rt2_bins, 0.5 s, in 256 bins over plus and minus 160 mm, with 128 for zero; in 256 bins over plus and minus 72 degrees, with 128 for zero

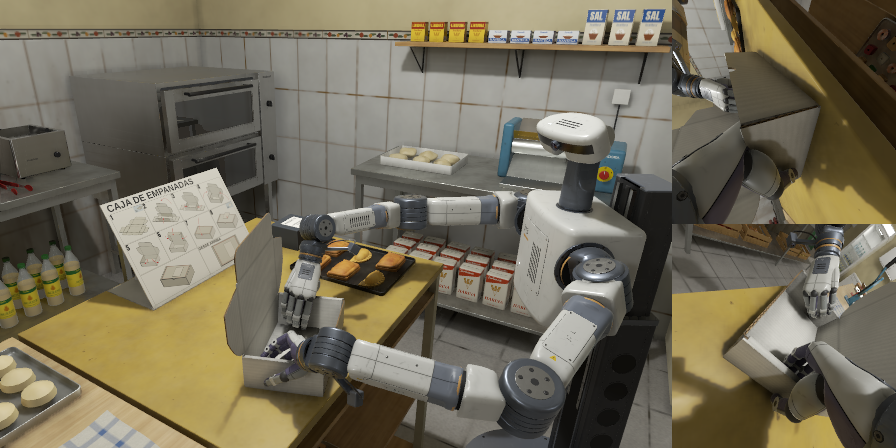R 688 74 902, 14 -8 -99, 13 99 -6, 38, tips 15 27 123, 21 81 125, 4 79 125, -13 76 121, -28 78 109. L 732 304 908, 79 -5 -61, 16 98 13, 4, tips 17 -28 123, 22 -48 125, 7 -47 126, -12 -46 120, -28 -48 109. Base. Camera 574 1088 1568, 3 -92 -38, -100 -4 1

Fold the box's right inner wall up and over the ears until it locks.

0 126 112 130 129 129 128 197 128 130 128 128 126 128 128 126 128 128 128 128 128 126 128 128 128 128 128 128 128 255 128 128 128 128 128 128 128 128 128 128 128 128 128 128 128 128 128 128
